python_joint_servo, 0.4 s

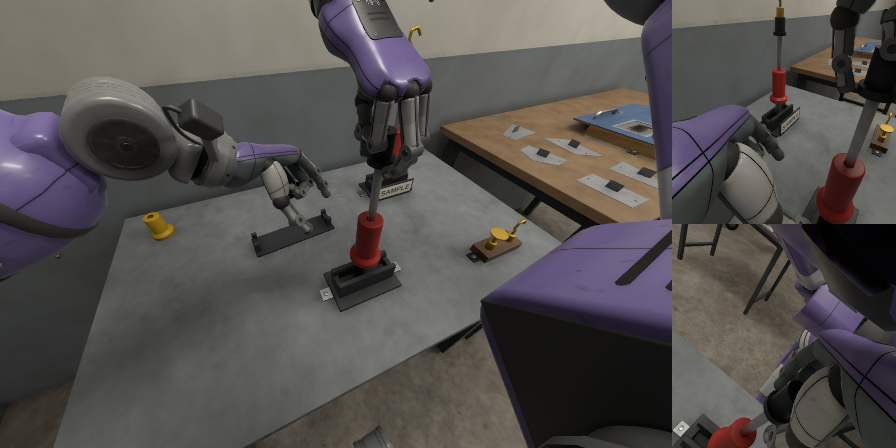R joints -14 137 66 99 149 -116 -126, 378 -201 291, 0 0 -100, -100 -6 0, 36, tips 15 21 124, 24 73 126, 6 72 125, -10 40 66. L joints 117 26 -75 110 87 -53 49, 431 -134 196, -39 -42 -82, -70 71 -3, 44, tips 15 -6 124, 15 -87 125, 6 -44 74, -10 -40 66. Torso joints 303. Base. Camera 189 -38 426, 61 -33 -72, -48 -88 0
right.servo_j([-0.247, 2.394, 1.147, 1.733, 2.601, -2.017, -2.194])
right.gripper.move(0.036)
right.move_thumb(0.015, 0.021, 0.124)
right.move_index(0.024, 0.073, 0.126)
right.move_middle(0.006, 0.072, 0.125)
right.move_ring(-0.010, 0.040, 0.066)
left.servo_j([2.042, 0.454, -1.310, 1.912, 1.523, -0.924, 0.848])
left.gripper.move(0.044)
left.move_thumb(0.015, -0.006, 0.124)
left.move_index(0.015, -0.087, 0.125)
left.move_middle(0.006, -0.044, 0.074)
left.move_ring(-0.010, -0.040, 0.066)
torso.move(0.303)
base.move(0.000, 0.000, 0.000)

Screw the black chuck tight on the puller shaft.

right.servo_j([-0.248, 2.392, 1.148, 1.734, 2.599, -2.014, -2.190])
right.gripper.move(0.027)
right.move_thumb(0.015, 0.025, 0.124)
right.move_index(0.023, 0.067, 0.126)
right.move_middle(0.006, 0.067, 0.125)
left.move_index(0.015, -0.088, 0.126)
left.move_ring(-0.010, -0.041, 0.065)
